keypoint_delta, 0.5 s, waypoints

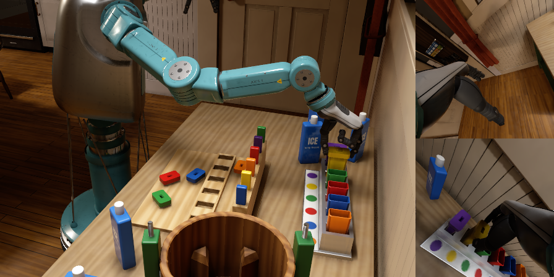R 321 504 861, 0 100 0, 97 0 -22, 28, tips 15 17 124, 15 74 125, 6 45 62. L -26 324 1626, 0 100 0, -98 0 -18, 96, tips 15 12 123, 21 -106 124, 4 -106 125. Base. Camera 628, 0 48 88, 100 0 0

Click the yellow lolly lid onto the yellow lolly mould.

R500521500516501497484501503t502524495i504476494m500499501 L500500500 B500500500
